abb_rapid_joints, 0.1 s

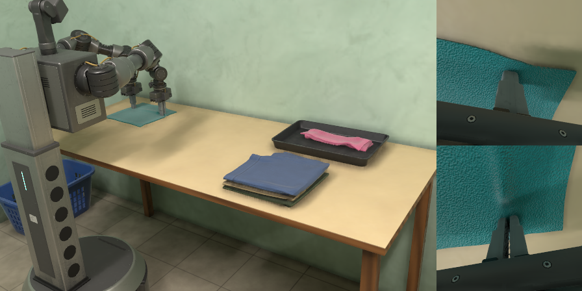R joints 95 -14 -129 45 -62 31 -111, 629 -13 16, 0 0 -100, 100 -7 0, 4. L joints 97 12 -126 62 -62 22 49, 646 208 16, 0 0 -100, 100 -8 0, 0. Torso joints 642. Base. Camera -1057 -1583 797, 74 54 -39, 57 -82 -6
T_ROB_R: MoveAbsJ [94.7,-13.8,-129.5,45.1,-62.0,31.0,-110.8], vmax, fine, tool0;
T_ROB_R: g_MoveTo 4.4;
T_ROB_L: MoveAbsJ [97.1,11.7,-126.0,61.7,-62.0,21.7,48.8], vmax, fine, tool0;
T_ROB_L: g_MoveTo 0.0;
Set_torso [641.8];
Set_base [0.0,0.0,0.0];

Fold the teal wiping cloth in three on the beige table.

T_ROB_R: MoveAbsJ [95.3,-13.8,-129.7,44.9,-62.7,32.2,-111.0], vmax, fine, tool0;
T_ROB_R: g_MoveTo 8.4;
T_ROB_L: MoveAbsJ [97.7,12.4,-125.6,62.4,-62.3,22.1,48.6], vmax, fine, tool0;
T_ROB_L: g_MoveTo 15.0;
Set_base [0.1,0.0,0.0];
